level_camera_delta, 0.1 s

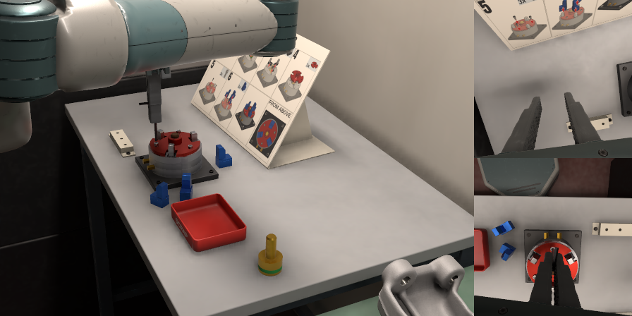R -169 590 1269, 0 100 0, -30 0 96, 4. L -179 588 1539, 0 100 0, 36 0 -93, 39. Base. Camera 735, 1 48 88, 100 -1 0

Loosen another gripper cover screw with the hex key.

R500504499500537500496 L500500500 B500500500
